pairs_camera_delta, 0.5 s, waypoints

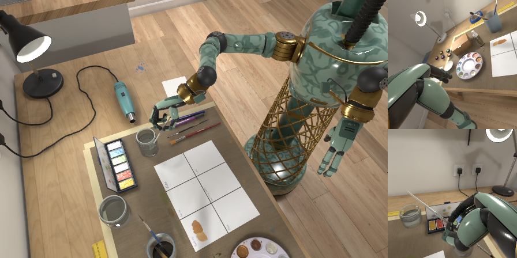R -94 6 745, -18 95 25, -97 -21 8, 0, tips 15 30 90, 16 43 92, 6 38 54. L 326 64 644, -1 54 84, 36 -78 51, 81, tips 13 10 103, 18 -89 104, 3 -89 105. Camera 1571, 2 -55 -84

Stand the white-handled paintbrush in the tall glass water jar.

R: position x=-58 y=-42 z=-16 rotation rx=-32.7 ry=-1.9 rz=+5.4 grip=+1 thumb thumb_x=+1 thumb_y=+4 thumb_z=-2 index index_x=+1 index_y=-3 index_z=-2 middle middle_x=+0 middle_y=+0 middle_z=+0 | L: position x=+0 y=+0 z=+0
